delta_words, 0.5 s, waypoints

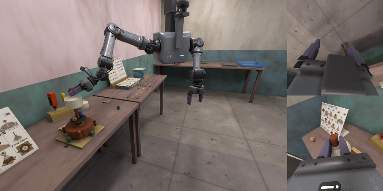R -434 270 729, -79 37 -48, -52 -1 85, 28. L 368 426 895, 0 100 0, -93 0 -37, 94. Base. Camera 1374, -1 38 93, 100 3 0

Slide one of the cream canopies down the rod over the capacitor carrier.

R right 1 down 71 tipaway 0 close 28 L right 0 B500500500
